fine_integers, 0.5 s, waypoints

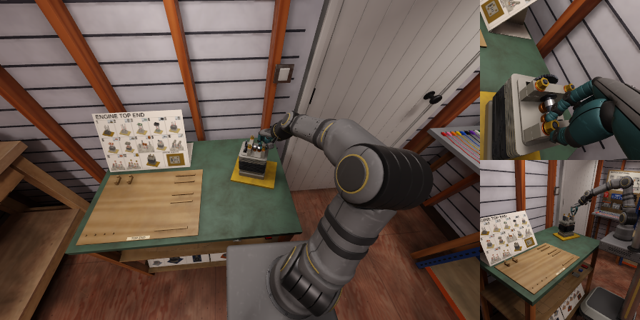R 523 21 228, 1 1 -100, 88 47 1, 0, tips 4 32 104, 21 45 104, 6 38 58. Base. Camera 17 153 746, 65 -4 -76, -6 -100 0
52328,2095,22785,16187,26891,129,0,396,3215,10424,2052,4529,10448,556,3794,5832,0,0,0

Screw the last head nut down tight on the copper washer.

52323,2255,22833,16185,26893,130,0,1513,4020,10179,1666,4013,10188,556,3788,5748,2,11,1
